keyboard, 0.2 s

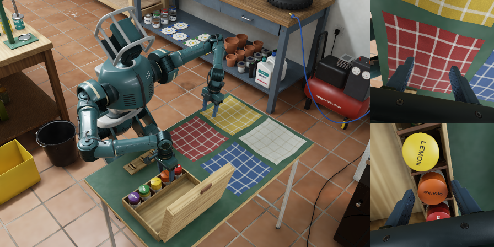R -88 1258 1118, 0 100 1, -68 -1 73, 62. L 120 1212 1500, -15 98 -15, 68 0 -73, 60. Base. Camera 1333, 0 65 76, 100 0 0

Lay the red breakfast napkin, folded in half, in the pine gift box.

R> r7
